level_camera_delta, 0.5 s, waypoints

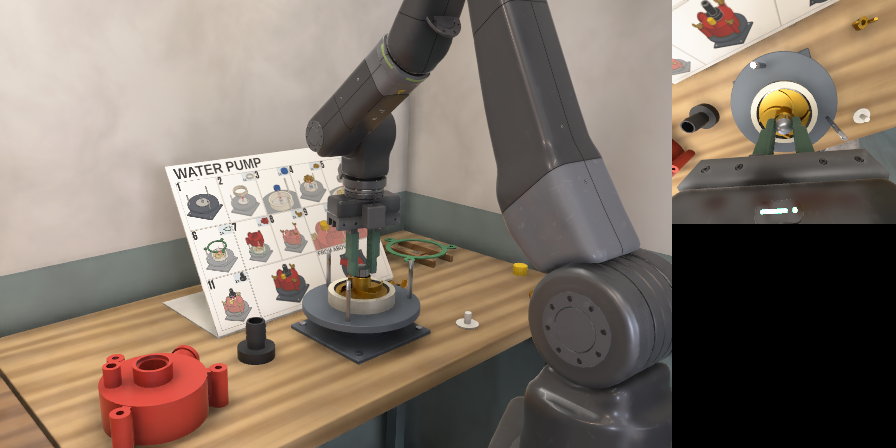R 48 366 1008, 0 100 0, 91 0 41, 23. Base. Camera 484, 0 28 96, 100 -1 0

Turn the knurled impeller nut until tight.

R500500500499617500477 B500500500
